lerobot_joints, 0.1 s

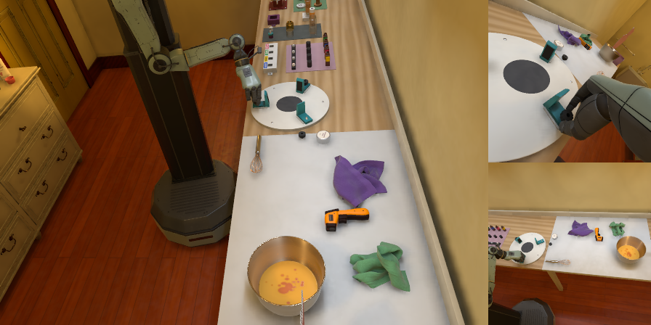R joints -96 1 94 -37 -92 83, 159 429 34, 0 0 -100, 98 19 0, 14, tips 20 32 149, 21 78 150, 8 54 85, -13 51 75. Torso joints 834. Base. Camera 1620 338 1074, -72 -1 -70, 12 98 -14
{"j1.pos": -95.7, "j2.pos": 1.3, "j3.pos": 94.0, "j4.pos": -37.1, "j5.pos": -91.5, "j6.pos": 82.6, "grip.pos": 12, "thumb_x.pos": 20.4, "thumb_y.pos": 32.4, "thumb_z.pos": 149.0, "index_x.pos": 20.5, "index_y.pos": 77.9, "index_z.pos": 150.5, "middle_x.pos": 8.1, "middle_y.pos": 53.7, "middle_z.pos": 84.7, "ring_x.pos": -13.3, "ring_y.pos": 50.6, "ring_z.pos": 75.2, "t1.pos": 834.2, "forward.pos": 0.0, "left.pos": 0.0, "turn_left.pos": 0.0}

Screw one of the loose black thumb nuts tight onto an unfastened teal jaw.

{"j1.pos": -95.7, "j2.pos": 1.4, "j3.pos": 94.1, "j4.pos": -37.0, "j5.pos": -91.6, "j6.pos": 82.6, "grip.pos": 17, "thumb_x.pos": 16.1, "thumb_y.pos": 28.9, "thumb_z.pos": 149.0, "index_x.pos": 24.6, "index_y.pos": 80.9, "index_z.pos": 150.5, "middle_x.pos": 8.1, "middle_y.pos": 53.6, "middle_z.pos": 84.3, "ring_x.pos": -13.3, "ring_y.pos": 50.6, "ring_z.pos": 74.9, "t1.pos": 834.3, "forward.pos": 0.0, "left.pos": 0.0, "turn_left.pos": 0.0}
